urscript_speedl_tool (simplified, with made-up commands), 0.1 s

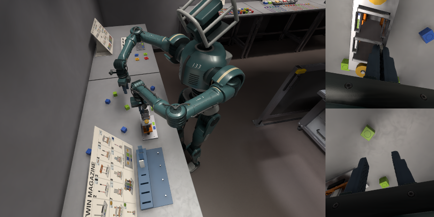R -271 749 862, 1 100 1, 7 -1 100, 40. L -143 762 663, 0 100 -1, -98 -1 -18, 3. Base. Camera 919, -1 74 67, 100 1 0

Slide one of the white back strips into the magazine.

right: speedl(in_tool([0.000, 0.000, 0.000, 0.00, 0.00, 0.00]), a=5)
right: rq_move(163)
left: speedl(in_tool([0.000, 0.000, 0.010, 0.00, 0.00, 0.00]), a=5)
left: rq_move(195)
set_base([0.000, 0.000, 0.00])
